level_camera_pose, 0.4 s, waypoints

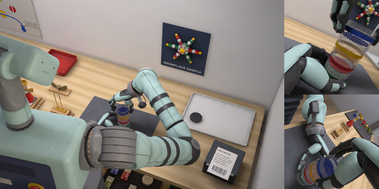R -84 1048 867, 2 100 0, -98 2 22, 55, tips 13 5 104, 17 73 105, 3 73 105. L -86 1134 869, 94 34 -4, -5 1 -100, 43, tips 13 -13 104, 18 -67 106, 4 -68 105. Base. Camera 1154, -1 74 67, 100 1 0
R479762467502600500402502522055t500500500i500500500m500500500 L479783467594534496495501400043t500500500i500500500m500500500 B500500500

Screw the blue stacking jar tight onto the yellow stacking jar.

R479762467501600500423500436048t500505500i500495500m500495500 L479784467594534496496500400028t504463487i498526493m498515497
